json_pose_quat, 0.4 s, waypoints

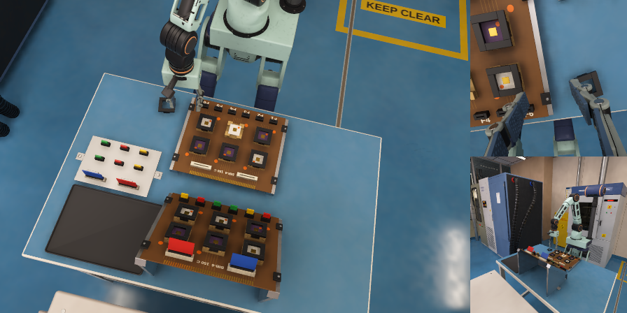R 360 -112 938, 1 1 -100, 10 -99 -1, 66. Base. Camera 925 98 1918, -40 -2 -91, -22 97 7
{"arm": {"position": [0.360, -0.112, 0.938], "rotation": [0.003, -0.999, -0.051, -0.005], "gripper": 0.066}, "base": [0.000, 0.000, 0.000]}

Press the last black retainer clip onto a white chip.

{"arm": {"position": [0.338, -0.183, 0.905], "rotation": [-0.001, -0.994, -0.106, -0.004]}}
